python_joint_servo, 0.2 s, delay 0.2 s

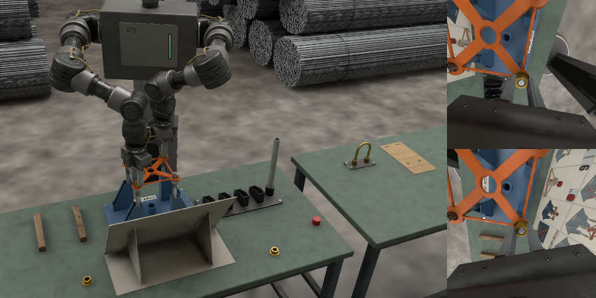R joints 89 0 -111 83 -69 1 39, 509 -18 237, 0 0 -100, 71 70 0, 23. L joints 94 -1 -121 126 -62 -14 -40, 328 61 237, 0 1 -100, -95 -31 0, 23. Torso joints 917. Base. Camera 1850 149 1230, -84 8 -54, 5 100 7
right.servo_j([1.554, -0.005, -1.934, 1.445, -1.208, 0.026, 0.677])
right.gripper.move(0.023)
left.servo_j([1.645, -0.021, -2.106, 2.193, -1.085, -0.236, -0.695])
left.gripper.move(0.023)
torso.move(0.917)
base.move(0.000, 0.000, 0.000)

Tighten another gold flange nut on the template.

right.servo_j([1.546, 0.000, -1.920, 1.445, -1.218, 0.021, 1.607])
right.gripper.move(0.000)
left.servo_j([1.661, -0.024, -2.128, 2.195, -1.049, -0.236, -1.658])
left.gripper.move(0.000)
torso.move(0.918)
